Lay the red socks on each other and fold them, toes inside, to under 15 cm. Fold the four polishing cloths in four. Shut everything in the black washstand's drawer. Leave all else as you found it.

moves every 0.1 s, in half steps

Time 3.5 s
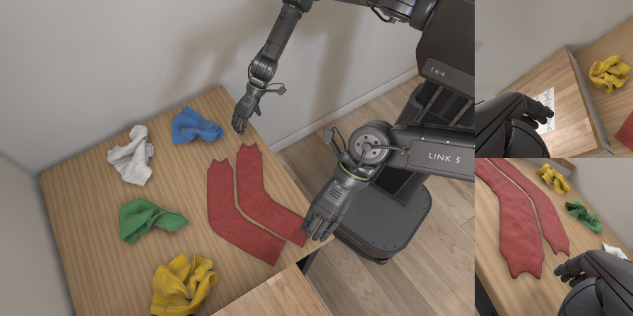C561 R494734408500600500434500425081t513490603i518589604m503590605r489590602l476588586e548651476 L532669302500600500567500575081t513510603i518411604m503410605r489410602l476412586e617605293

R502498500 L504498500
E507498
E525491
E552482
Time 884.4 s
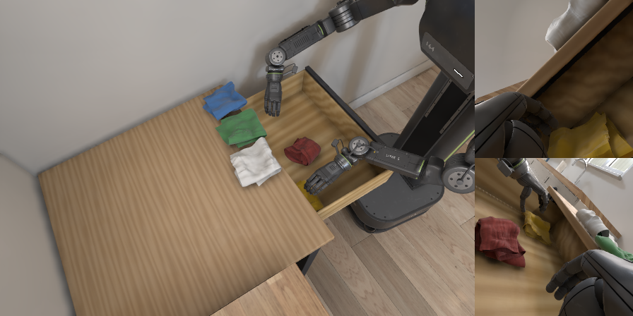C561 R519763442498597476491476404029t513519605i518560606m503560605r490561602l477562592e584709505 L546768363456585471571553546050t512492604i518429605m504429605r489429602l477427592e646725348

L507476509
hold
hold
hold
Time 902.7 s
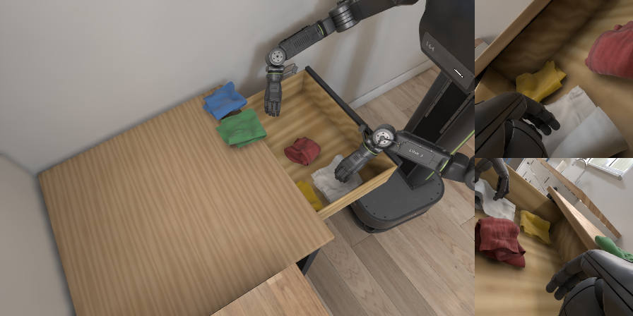C561 R519763442498597476490476403029t513519605i518560606m503560605r490561602l477562592e584709505 L577776379494600496587507549051t513492605i518430606m503428606r489429603l476430593e664728349

L501448498i500494499m500497499r501496499l501493498e516508524
L501444498l500495499e517510531
L501458498l500496499e512506524
hold
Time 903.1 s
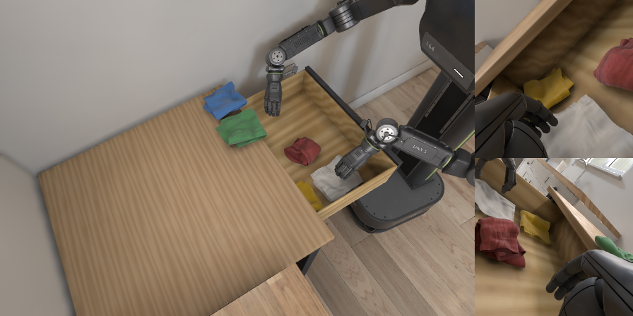C561 R519763442498597476490476404029t513519605i518560606m503560605r490561602l477562592e584709505 L577769379494600496587507549056t513495604i518426605m503426605r490426602l477425592e666729353

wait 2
L503498499
hold
L501498498t500496500i500503500m500503500r500502500l500503500
L490500494t500495500i500502500m500501500r500503500l500504500e495504511
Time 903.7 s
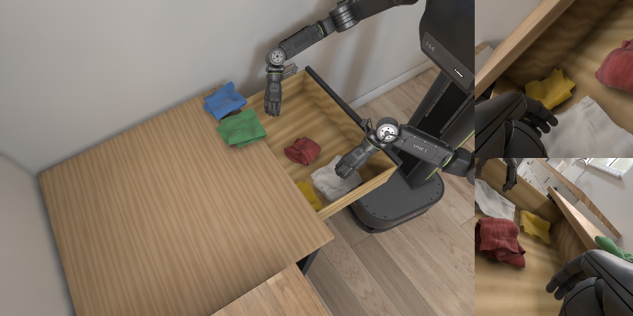C561 R519763442498597476491476404029t513519605i518560606m503560605r490561602l477562592e584708505 L577768378494600496587507549055t513495604i518427605m503427605r490427602l477425592e666729353

L475500487501502498500t500489500i500505500m500502500r500505500l500505500e490506520
L466502484t500495500m500504500
L462502482501504498500t500496500i500505500m500505500r500505500l500505500
L460502481t500497500i500505500m500505500r500505500l500505500
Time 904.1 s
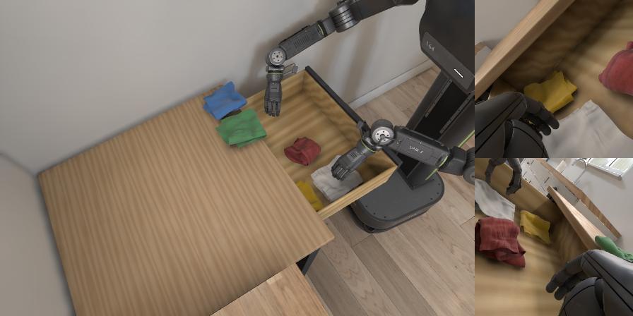C561 R519763442498597476490476404029t513519605i518560606m503560605r490561602l477562592e584709505 L572768376495600497588506548043t513487604i518432605m503431605r490432602l477431592e664730356

L460502481502504501500t500497500i500505500m500505500r500505500l500505500
L465510481502504501500t500497500i500505500m500505500r500505500l500505500
L466516482502504501500t500497500i500505500m500505500r500505500l500505500
L470524483500504500500t500497500i500505500m500505500r500506500l500505500
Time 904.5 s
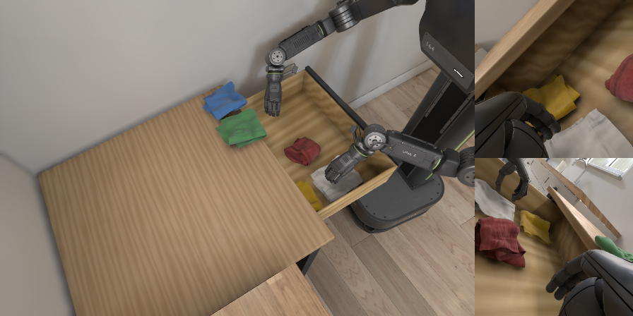C561 R519763442498597476490476403029t513519605i518560606m503560605r490561602l477562592e584709505 L566770374495600497589506546034t513484604i518438605m503437605r490438602l476437592e659729355

L470524483500504500500t500497500i500505500m500505500r500506500l500505500
L470526483500504500500t500497500i500505500m500505500r500505500
L472524484500504500500t500496500i500504500m500505500
L479518487
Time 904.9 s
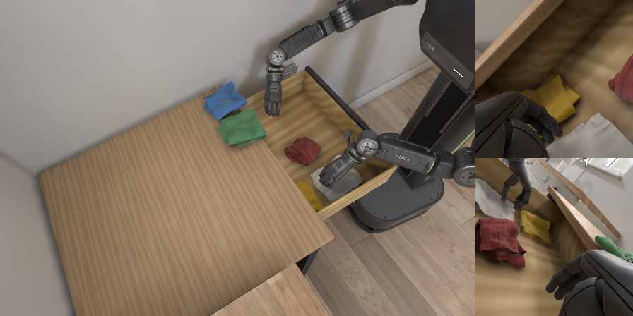C561 R519763442498597476490476403029t513519605i518560606m503560605r490561602l477562592e584709505 L561774371495600497590505544025t513480604i518444605m503443605r490444602l476442592e655729355

Lt500496500
Lt500496499i500503499m500502499
Lt500499500i500501500m500501500
Lt500497500i500502500m500501500
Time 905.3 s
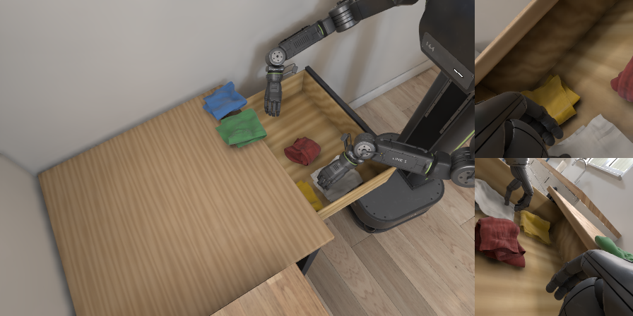C561 R519763442498597476491476403029t513519605i518560606m503560605r490561602l477562592e584709505 L559775370495600497590505543018t513476604i518446605m503445605r490445602l476442592e654728355

Lt500492498i500504499m500502499
L502500501t499500500i500499500m500499500
L502510501m500499500
L504520502
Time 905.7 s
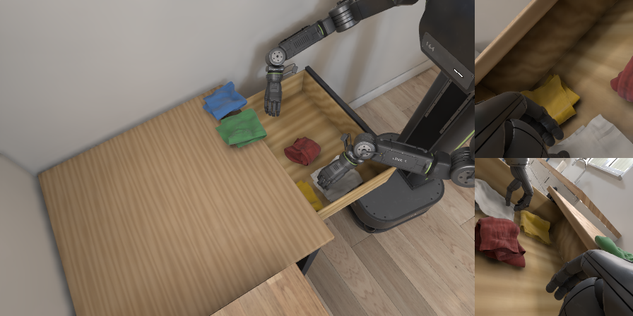C561 R519763442498597476490476403029t513519605i518560606m503560605r490561602l477562592e584709505 L559775370495600497590505543014t513473603i518447605m503446605r490445602l476442592e654728355

L504528502
L504532502
L502532501
L502530501
